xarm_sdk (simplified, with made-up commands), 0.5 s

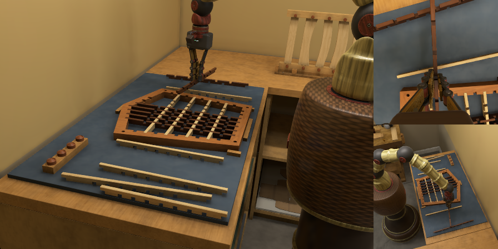R 602 -283 92, 1 0 -100, -99 12 -1, 9. Base. Camera 181 1062 537, 29 -86 -42, -94 -34 4
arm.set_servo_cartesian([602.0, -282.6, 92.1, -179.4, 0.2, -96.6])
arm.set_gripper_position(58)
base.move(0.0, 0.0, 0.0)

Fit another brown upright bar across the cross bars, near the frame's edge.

arm.set_servo_cartesian([579.1, -222.8, 92.7, -179.7, 0.1, -56.8])
arm.set_gripper_position(1)
base.move(0.0, 0.1, 0.0)
